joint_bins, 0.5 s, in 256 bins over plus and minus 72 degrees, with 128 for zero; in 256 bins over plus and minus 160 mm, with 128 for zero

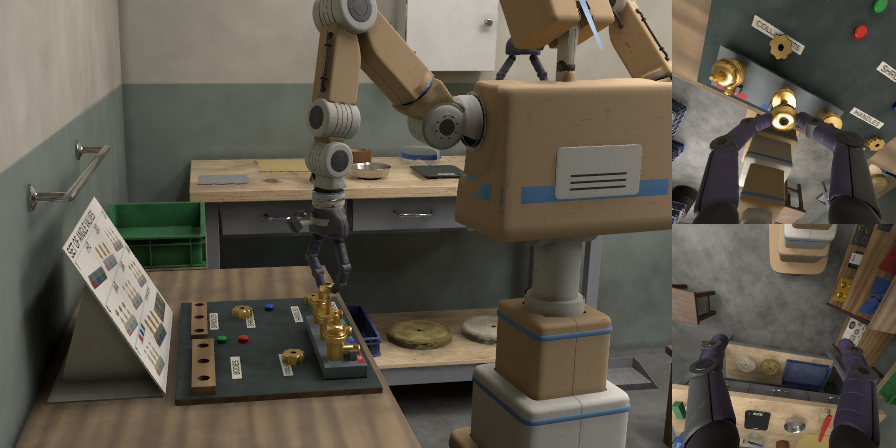R joints 155 -13 -146 64 -62 85 63, 393 -114 452, 0 0 -100, 0 100 0, 126, tips 0 -74 146, 0 74 147. L joints 6 141 -117 134 12 8 -88, -68 533 145, 0 0 -100, 93 37 0, 25, tips 0 21 145, 0 -21 145. Torso joints 517. Base. Camera -1484 967 609, 93 -29 -23, -30 -95 1

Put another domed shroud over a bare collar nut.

128 128 128 128 128 128 128 255 128 128 128 128 128 128 124 121 127 127 135 124 129 21 128 128 128 128 128 128 128 128 128 128
